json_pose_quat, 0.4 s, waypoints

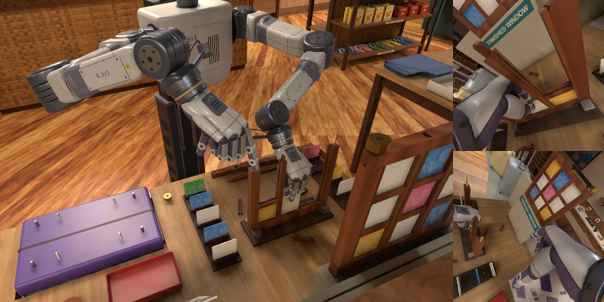R 641 -297 347, 0 0 -100, 91 42 0, 72, tips 15 -12 123, 15 105 124, 6 43 74, -10 40 66, -22 39 60. L 631 -81 103, 10 -4 -99, -99 10 -11, 0, tips 15 -39 124, 16 -52 126, 7 -45 63, -10 -43 56, -22 -42 51. Base. Camera 1019 -579 719, -64 48 -60, 61 79 -3
{"right": {"position": [0.641, -0.297, 0.347], "rotation": [0.000, -0.536, -0.844, -0.001], "gripper": 0.072, "thumb": [0.015, -0.012, 0.123], "index": [0.015, 0.105, 0.124], "middle": [0.006, 0.043, 0.074], "ring": [-0.010, 0.040, 0.066], "little": [-0.022, 0.039, 0.060]}, "left": {"position": [0.631, -0.081, 0.103], "rotation": [0.025, -0.669, 0.741, -0.050], "gripper": 0.000, "thumb": [0.015, -0.039, 0.124], "index": [0.016, -0.052, 0.126], "middle": [0.007, -0.045, 0.063], "ring": [-0.010, -0.043, 0.056], "little": [-0.022, -0.042, 0.051]}, "base": [0.000, 0.000, 0.000]}

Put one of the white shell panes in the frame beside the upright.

{"right": {"position": [0.640, -0.298, 0.347], "rotation": [0.000, -0.540, -0.842, -0.002], "index": [0.016, 0.106, 0.124], "ring": [-0.010, 0.040, 0.067], "little": [-0.021, 0.039, 0.060]}, "left": {"gripper": 0.006, "thumb": [0.016, -0.031, 0.124], "index": [0.015, -0.061, 0.125], "middle": [0.007, -0.042, 0.067], "ring": [-0.010, -0.040, 0.059], "little": [-0.022, -0.040, 0.056]}}
